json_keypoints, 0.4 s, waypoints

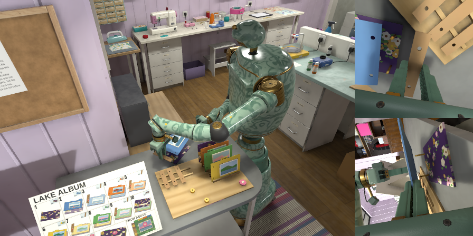R 422 86 76, 87 47 -18, -12 -15 -98, 1. L 590 221 73, -1 -1 -100, 66 75 -1, 21. Base. Camera 566 1094 936, -7 -81 -59, -99 13 -7
{"right": {"points": [318.5, 30.3, 98.0, 423.6, 88.1, 86.8, 421.0, 84.8, 65.9]}, "left": {"points": [590.4, 221.8, 192.8, 603.2, 236.5, 72.6, 576.2, 205.7, 73.0]}, "base": [0.0, 0.0, 0.000]}

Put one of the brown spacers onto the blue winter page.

{"right": {"points": [330.8, 46.0, 92.7, 435.8, 103.7, 81.1, 433.4, 100.7, 61.5]}, "left": {"points": [589.8, 222.0, 192.7, 595.6, 228.8, 72.6, 582.4, 213.7, 72.8]}, "base": [0.1, -0.1, 0.000]}
